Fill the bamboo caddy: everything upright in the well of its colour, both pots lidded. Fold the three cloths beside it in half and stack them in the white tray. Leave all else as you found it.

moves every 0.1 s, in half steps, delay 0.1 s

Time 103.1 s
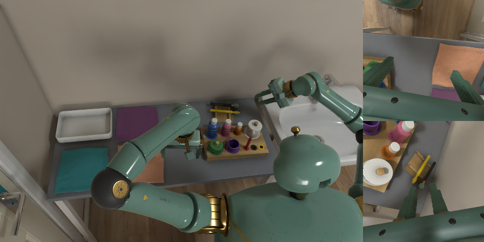C552 R591706442439574527444435552025e682690389 L512707370500600500400500497110e469647312

R464524531476526512500
R462524530476524512500
R462522530476524512500
R462522530476524512500
R463522533476524512500
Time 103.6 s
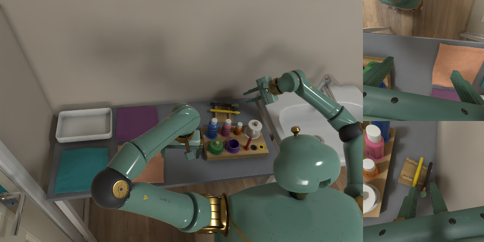C552 R581713451437574523465446577025e669693393 L512707370500600500400500497110e469647312

R463522533477524510500
R461522532477524510500
R462522530476524512500
R465522529478524513500
R468522526478522511500
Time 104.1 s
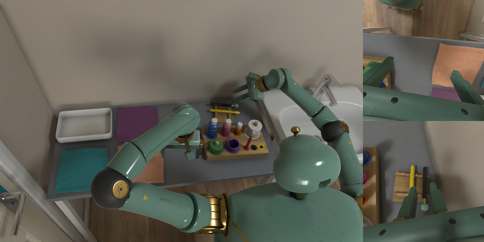C552 R571719459435573520488465593025e654696395 L512707370500600500400500497110e469647312

R477524521484518507500
R485526516490512504500
R493528512497506503500
R494532509
R498536506
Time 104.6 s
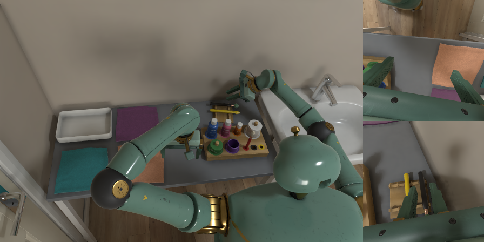C552 R565726465433571519503478597025e643698395 L512707370500600500400500497110e469647312

R499536504
R501530503
R502522501
R502512501
hold
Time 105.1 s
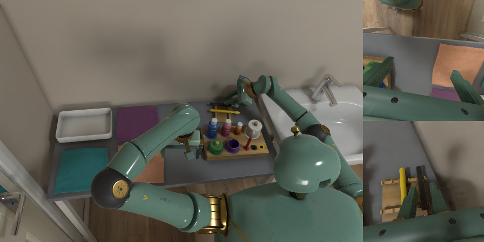C552 R565735466432571519503477597025e641703395 L512707370500600500400500497110e469647312

hold
hold
R494504498
R490510498
R489514500
R494514500
